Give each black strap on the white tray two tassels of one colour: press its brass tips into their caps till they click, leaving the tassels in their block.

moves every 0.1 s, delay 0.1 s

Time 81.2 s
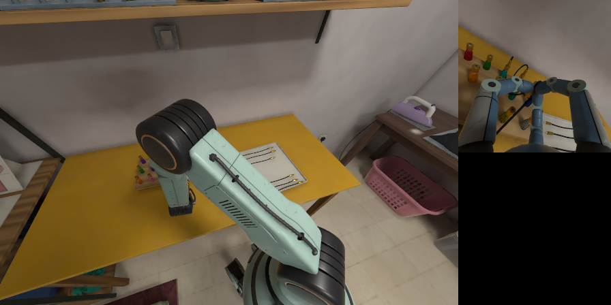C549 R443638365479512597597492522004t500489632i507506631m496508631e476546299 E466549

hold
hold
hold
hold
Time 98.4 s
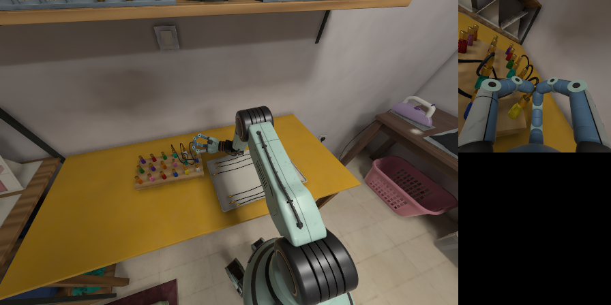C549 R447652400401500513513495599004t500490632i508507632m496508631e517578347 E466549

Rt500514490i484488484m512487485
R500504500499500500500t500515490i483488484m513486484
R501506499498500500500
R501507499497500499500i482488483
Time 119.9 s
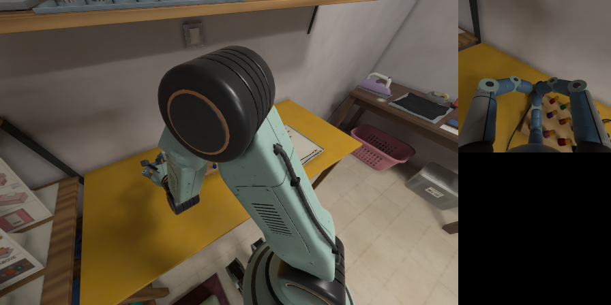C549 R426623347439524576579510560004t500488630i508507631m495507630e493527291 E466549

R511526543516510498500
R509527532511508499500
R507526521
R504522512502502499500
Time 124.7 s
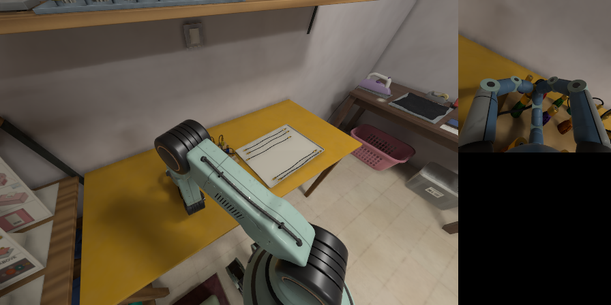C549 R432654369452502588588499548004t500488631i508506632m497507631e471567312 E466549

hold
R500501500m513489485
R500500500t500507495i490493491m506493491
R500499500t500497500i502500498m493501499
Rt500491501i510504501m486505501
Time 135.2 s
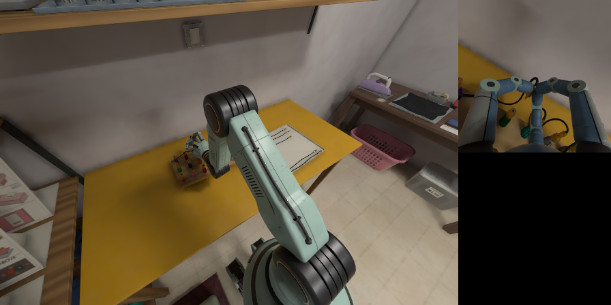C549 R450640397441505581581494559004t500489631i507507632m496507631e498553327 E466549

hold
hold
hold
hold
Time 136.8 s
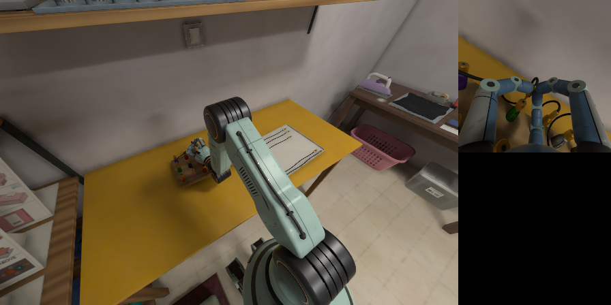C549 R449649397438501579578494562004t500489631i507507632m496507631e496563332 E466549

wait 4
R501503500
R501506500501500501500
R501506501
R500505502
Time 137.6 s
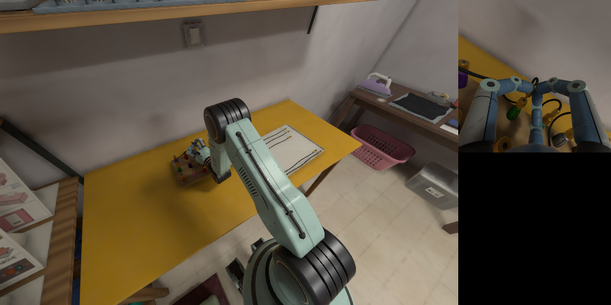C549 R449650397438500579578494562004t500489631i507507632m496507631e496565333 E466549

R500505501499500501500
R500505499
R500503499499500501500
R500502500
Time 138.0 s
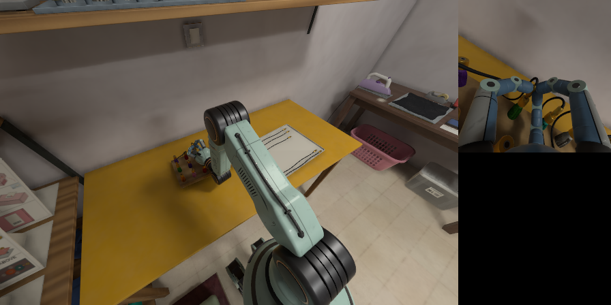C549 R449652397438500579579496562004t500489631i508507632m496507631e496567334 E466549

R500502500
hold
hold
R500503500499500500500t500514491i483488484m513488485
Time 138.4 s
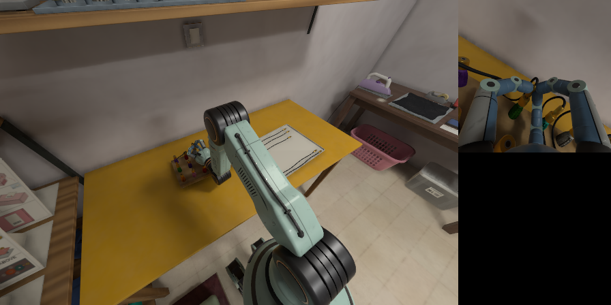C549 R449652397438500579579497562004t500489631i508507632m496507631e496567334 E466549

R500505500498500501500m513487485
R500507499498500502500
R500508499498500501500m514487485
R500508500
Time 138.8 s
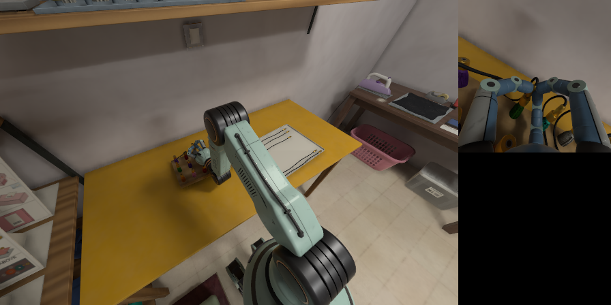C549 R449653397438500579579499562004t500489631i508507632m496507631e496567334 E466549

R500506500499500500500
hold
hold
Rt500515491i482488483m514488484
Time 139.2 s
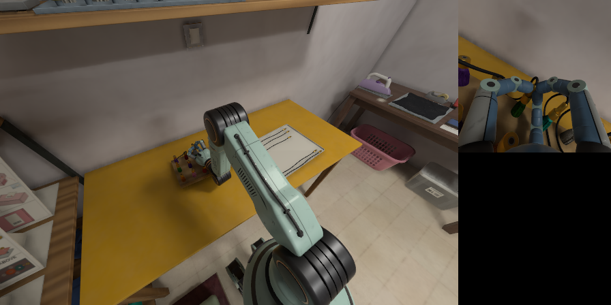C549 R449654397438501579579500562004t500489631i508506632m497507631e495568335 E466549

R500501500t500512492i485490486m511490487
R500500500t500503497i495495494m501496495
R500499500t500493501i506502499m490503500
Rt500490502i510504500m487505501
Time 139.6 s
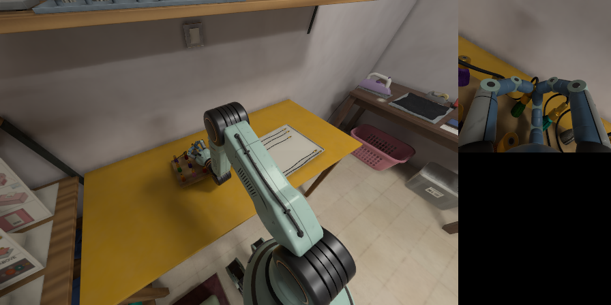C549 R450654397438501579579500562006t500487631i509507631m495508630e496568334 E466549

Rt500490502i512505501m485505502
Rt500495501i507503502m491502502
Rt500499500m496499501
Ri500500501
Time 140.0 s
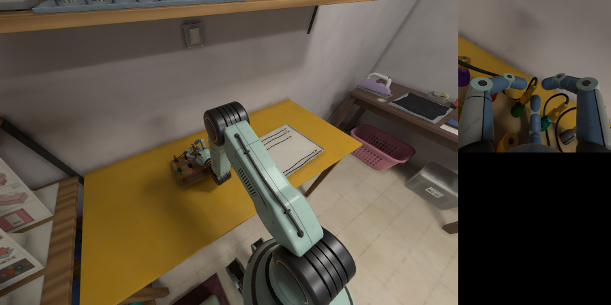C549 R450654397438501579579500562028t500478633i519511632m481511632e496567334 E466549

hold
hold
hold
R502489497
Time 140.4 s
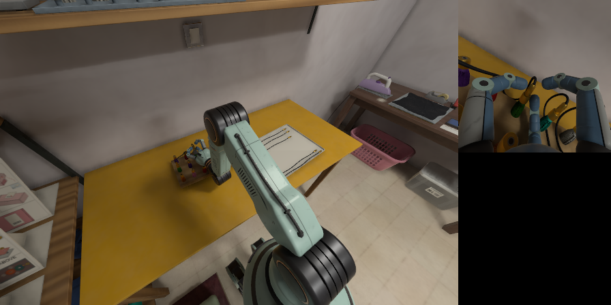C549 R450654397438501579579500562027t500479633i519511633m481511633e496568334 E466549

R504476495
R505463494
R508456493499501500500
R518454494495504499500
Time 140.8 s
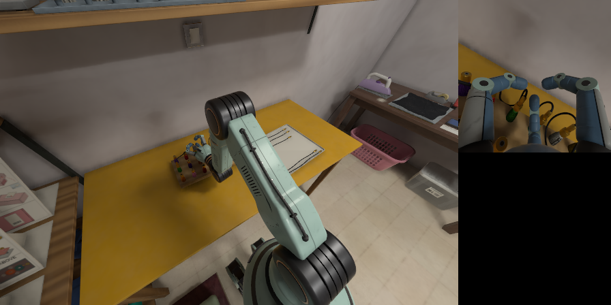C549 R452639394439502579579501561027t500479633i519511633m481510633e500553328 E466549

R530457497490507498500
R542469500484511498500
R551480503478515498500
R555489505474519500500
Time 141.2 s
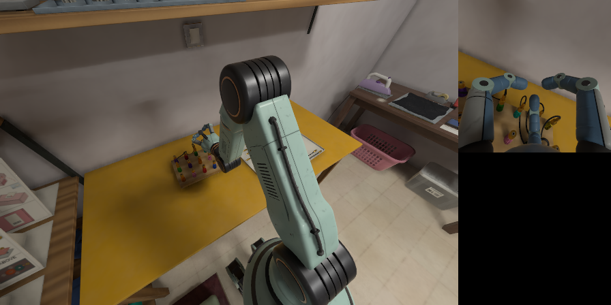C549 R470625394452522585588511547027t500479633i519511633m481510633e512530313 E466549

R557494507472521502500
R554499507471522504500
R551502508471524505500
R547508507472524506500
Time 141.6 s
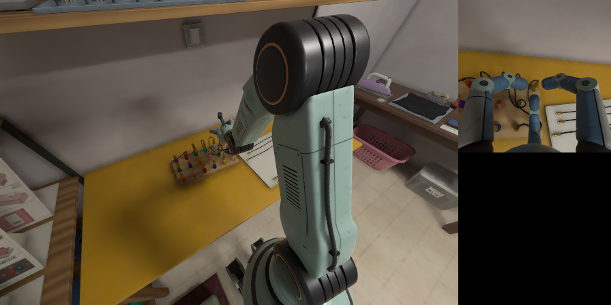C549 R494625397476555580595529508027t500479633i518511633m481510633e523519300 E466549

R543514507472523507500
R539521507471523508500
R534527507471523508500
R531533507471522508500
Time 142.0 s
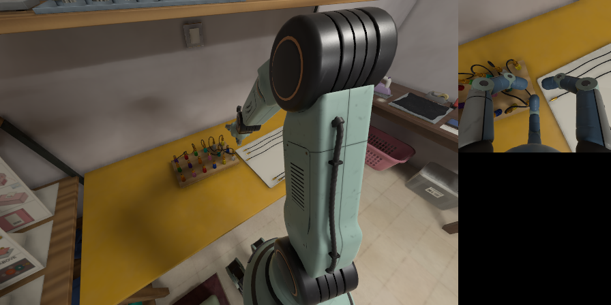C549 R511635399491583556586535463027t500479633i518511633m481510633e526520304 E466549

R529540506471521508500
R522546505471519508500
R517551504471518508500
R511550503476514506500
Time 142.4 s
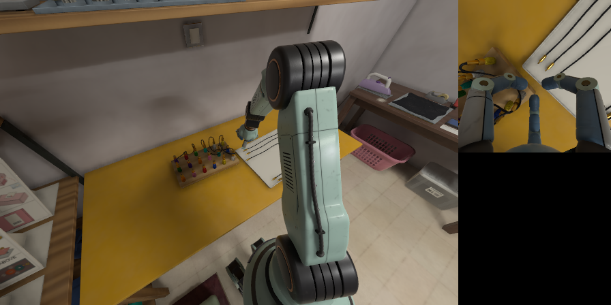C549 R521655400490598517566520427027t500479633i518511633m481510633e530535325 E466549

R506545502482510505500
R503535501490505503500
R502526500496502501500
R501514500
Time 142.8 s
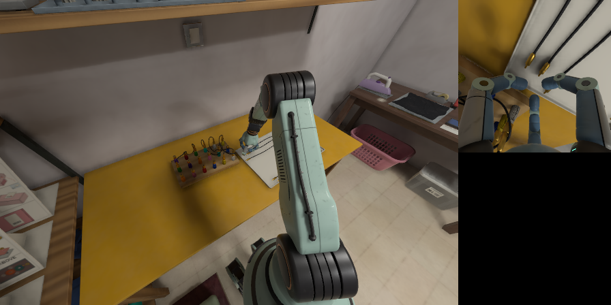C549 R523671400486599500557508419027t500479633i518511633m481510633e532549337 E466549

R500504500
hold
hold
R500490500
R502479501
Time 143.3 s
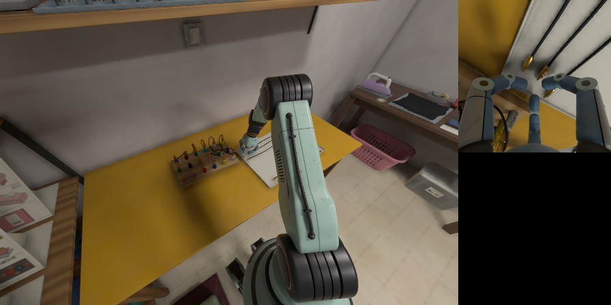C549 R523672400486599501557509418027t500479633i518511633m481510633e532550337 E466549

R508472503502501500500
R513475505503502500500
R513497505500501500500
R510521505497500500500
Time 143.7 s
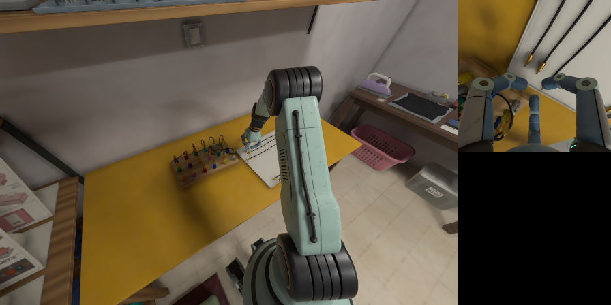C549 R526662401486599504556511418027t500479633i518511633m481510633e533544333 E466549

R506529504
R502523502
R500511500
R500503499
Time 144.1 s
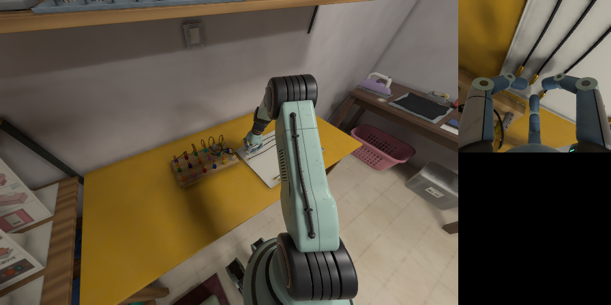C549 R529671402486599501556508418027t500479633i518511633m481510633e535551338 E466549

hold
R500500500
R500501500t500505500i496498500m504498500
R500505500500501501500t500504498i494497497m505497497
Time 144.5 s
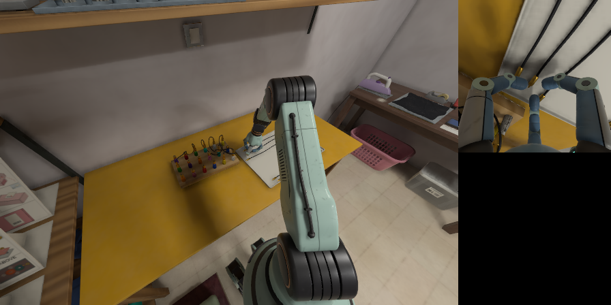C549 R529672402486599501556509418026t500479633i518511633m481510633e535551338 E466549

R500509501t500504500i496498500m504498500
R500511501t500504498i493496496m507497496
R499511500t500501501i500500501m500500501
R499508500t500503498i494497497m505497497
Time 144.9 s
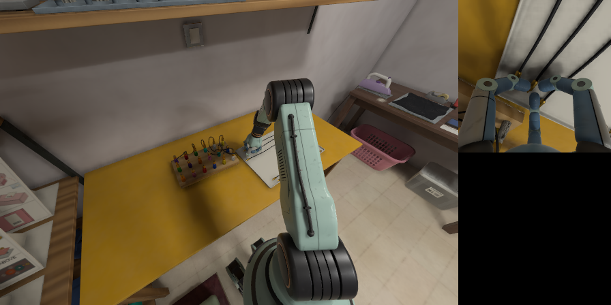C549 R529677403485599501555509417012t500485631i512507631m488507630e535554340 E466549

R500504500t500499501i503501502m498501502
R500502500
Rt500498502i504502502m497502503
Rm498501501
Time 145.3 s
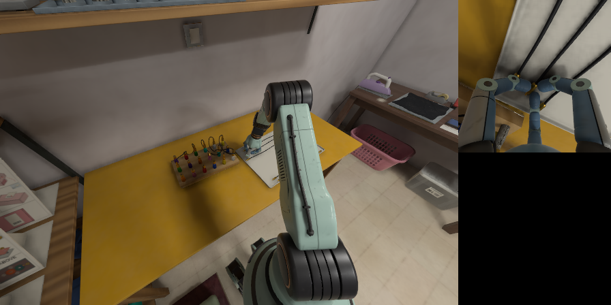C549 R529678403485599501555509417014t500485632i513507632m487508632e535555340 E466549

hold
hold
Rt500504501i497498501m504497500
Rt500505500
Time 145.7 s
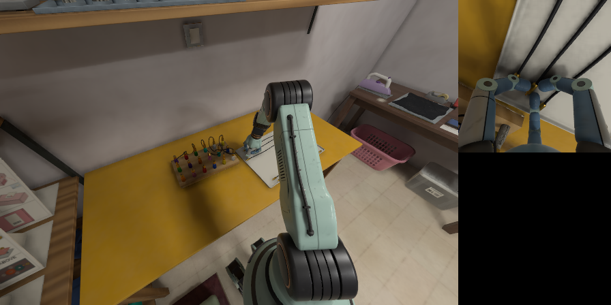C549 R529677403485599501555509417015t500485632i513507632m486508633e535555340 E466549

Rt500505500i497498501m504498500
R500502500t500502499i498499499m503498498
Rt500508495i491495493m510494492
R500503499t500512491i485491488m516490487
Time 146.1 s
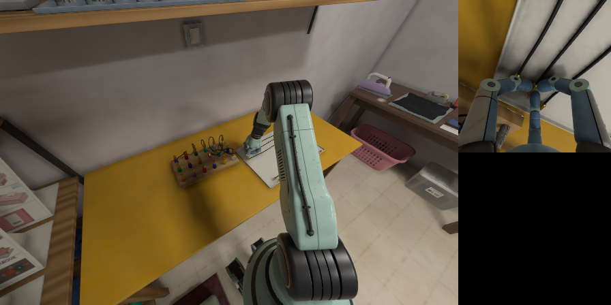C549 R529677403485599501555509417010t500487633i511507632m489507633e535555340 E466549

Rt500514490i483490486m516489485
Ri485490487m513489487
Rt500512492
hold
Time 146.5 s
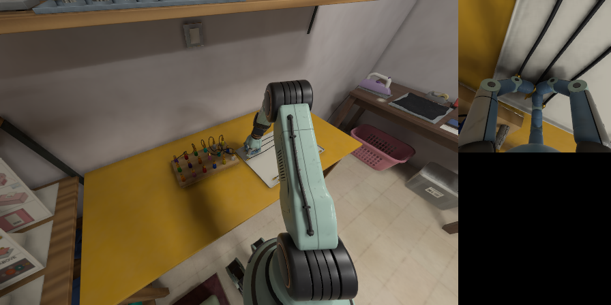C549 R529678403485599502555510417004t500489631i508507631m495508630e535555340 E466549

hold
R499488500
R499474499501500500500
R497460498509501500500t500509496i490492492m507491493
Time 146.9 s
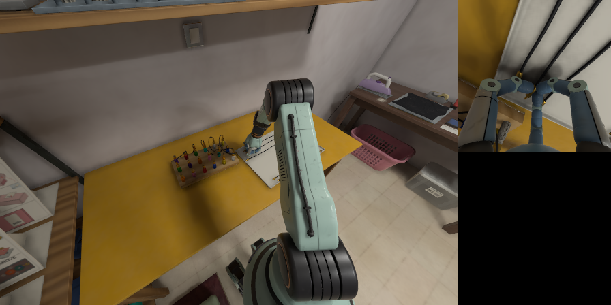C549 R529674403485599502555510417004t500489631i508507631m495508630e535553339 E466549

R495451495518502500500
R491444493527502498500
R489439493534502494500t500509495
R491441492535502489500t500511494i488491490m509490491
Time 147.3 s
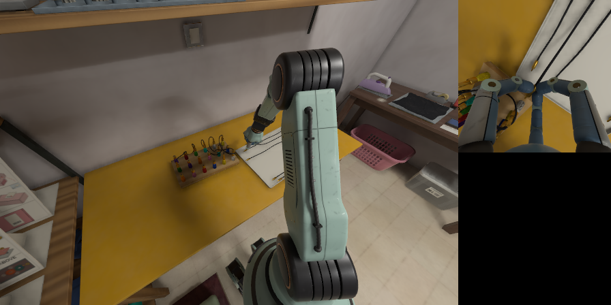C549 R526652402488593534554535423004t500489632i508507632m495508631e533534324 E466549

R492444491533503485500t500512492i487490488m510489488
R493448488530504482500t500513491i485489486m512488487
R496453482525505479500
R498455475521506477500
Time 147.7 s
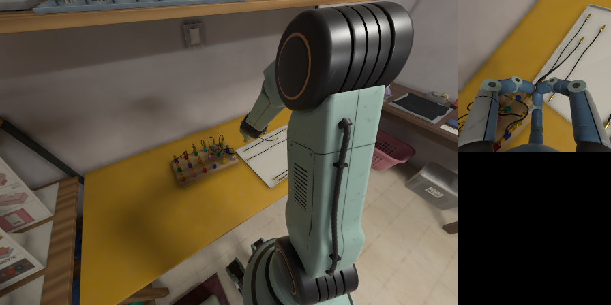C549 R523624396513564576563553444004t500490631i508507632m496508631e527516296 E466549

R500457469518507476500t500513492
R503464466514507477500
R504473467510506480500
R504481472506505484500
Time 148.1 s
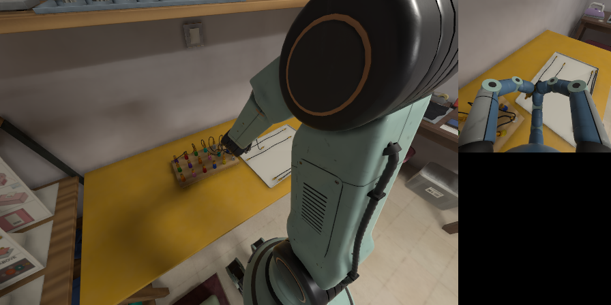C549 R525608383536541584573543447004t500490631i508507632m496508631e526513286 E466549

R503486476504504486500
R503489480503504487500
R503490482503506486500
R498490478502507481500
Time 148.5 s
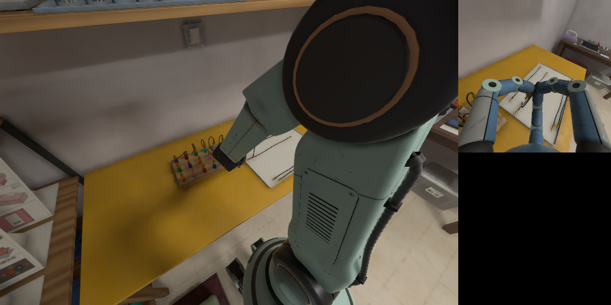C549 R527601372549527583578530445004t500490631i508507632m496508631e525512282 E466549

R490492474501506477500
R475504475499501478500
R463517478496495481500
R463522481495493484500
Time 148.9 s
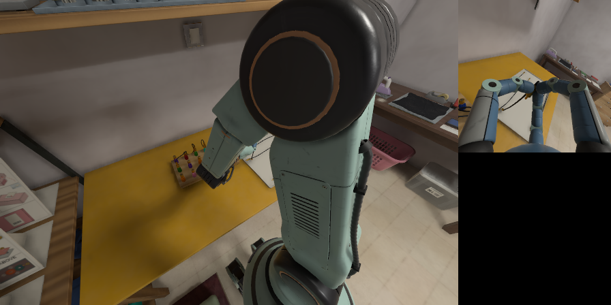C549 R518601360557509582582501443004t500490631i508507632m496508631e512517288 E466549

R468524485496494486500
R466527498498498489500
R461529513500501493500
R458531522502502497500t500511493i487490488m510488489
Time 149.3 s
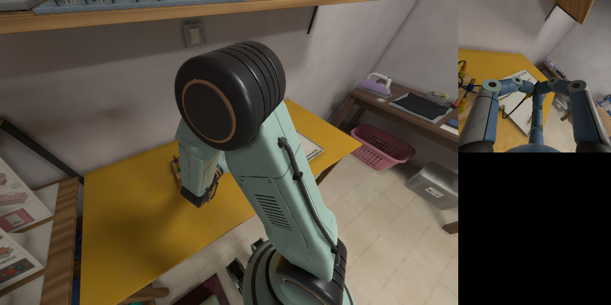C549 R503612359555502583583485446004t500490631i508507632m496508631e494529295 E466549

R458532525504502500500t500510494i489491490m508489491
R461534525504502501500t500511493i487490488m509489489
R464534523503501502500t500512492i486489487m511488488
R471532519502500503500t500513492i485489486m512487487
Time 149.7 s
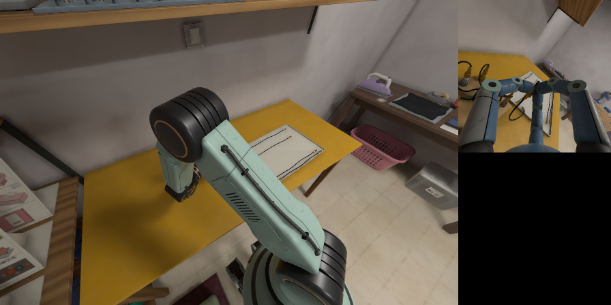C549 R486627369559498581580488441004t500490631i508507632m496508631e479547304 E466549

R479529514
R487525509
R493521505
R498512502t500512493i486490488m510488489
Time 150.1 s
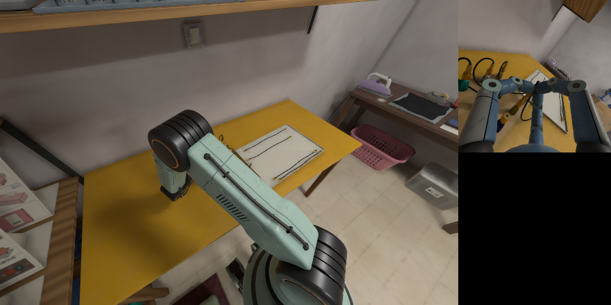C549 R479638373559498581580490441004t500490632i508507632m496508631e473559308 E466549

R500504501t500509495i489491491m507490492
hold
R500500500t500510494m508490491
hold
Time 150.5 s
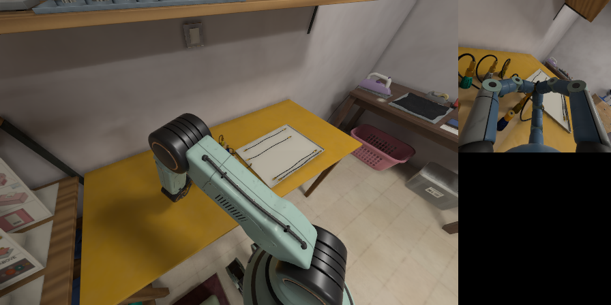C549 R479639373558498581581490442004t500490632i508507632m496508632e472560308 E466549

hold
hold
hold
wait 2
R499507500501500500500
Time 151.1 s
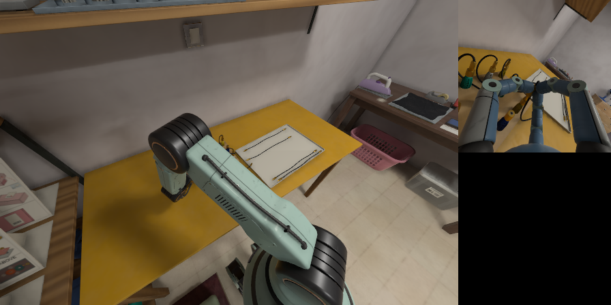C549 R479639373558499581581490442004t500490632i508507632m496508632e472560308 E466549

R498514500
R499518500501500500500
R500519500
R500516500
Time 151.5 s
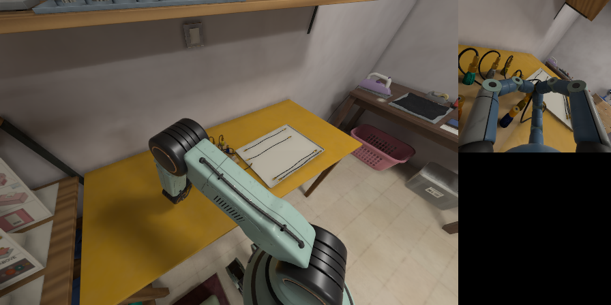C549 R479644373558497581581491442004t500490632i508507632m496508632e470564309 E466549

R500511500
R500505500
hold
hold
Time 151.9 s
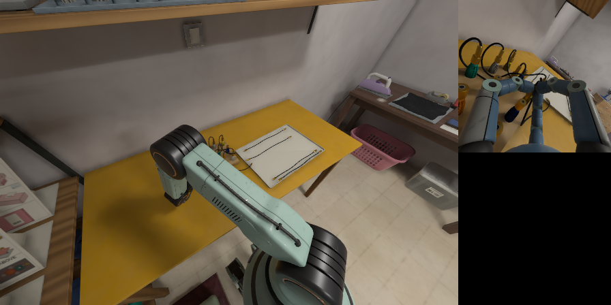C549 R479649373558497581581491442004t500490632i508507632m496508632e469569310 E466549

R501504499501499501500
R501507499502499501500
R501506500
R502505501
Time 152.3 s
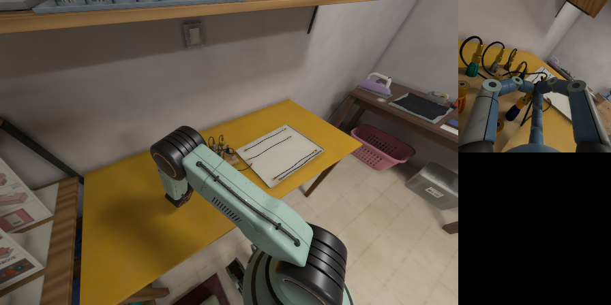C549 R479650373557497582581493442004t500490632i508507632m496508632e468570310 E466549

R501505501501500501500
R500505500501500502500
Rt500511493i487490489m509489490
Rt500512492i485489487m511488488
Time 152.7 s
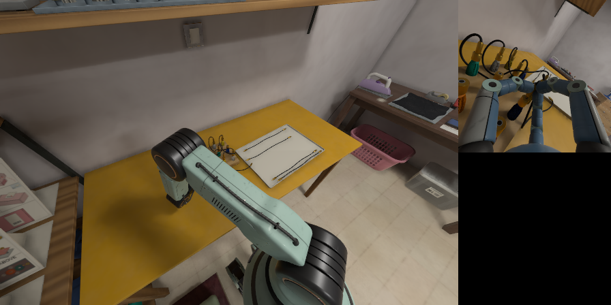C549 R479652373558496582582495442004t500490632i508507632m496508632e468572311 E466549

Rt500514491i484489485m512487486
hold
hold
R500503500t500515489i482488483m514486484
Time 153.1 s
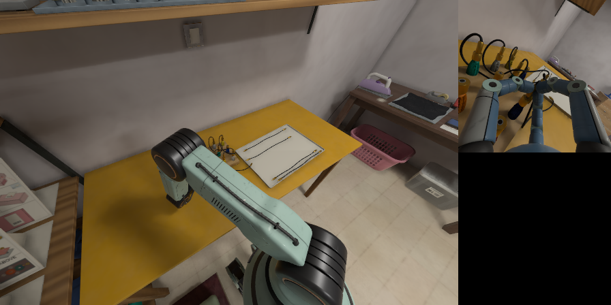C549 R479652373558496582582495442004t500490632i508507632m496508632e468572311 E466549

R500505500500500502500
R500507500501500502500i482487482m514486483
R500508500
R500507500500500501500
